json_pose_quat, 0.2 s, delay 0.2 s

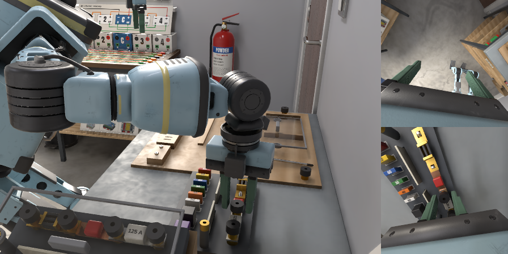R 392 -636 862, 0 -1 -100, 78 -63 1, 34. L 418 369 1046, 0 0 -100, 0 -100 0, 110. Base. Camera 128 -1147 1255, 29 87 -39, 95 -32 0
{"right": {"position": [0.392, -0.636, 0.862], "rotation": [0.004, 0.903, 0.430, 0.000], "gripper": 0.034}, "left": {"position": [0.418, 0.369, 1.046], "rotation": [0.000, -1.000, 0.000, 0.000], "gripper": 0.110}, "base": [0.000, 0.000, 0.000]}

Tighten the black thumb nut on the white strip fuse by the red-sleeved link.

{"right": {"position": [0.392, -0.636, 0.863], "rotation": [0.007, 0.628, 0.778, -0.002]}}
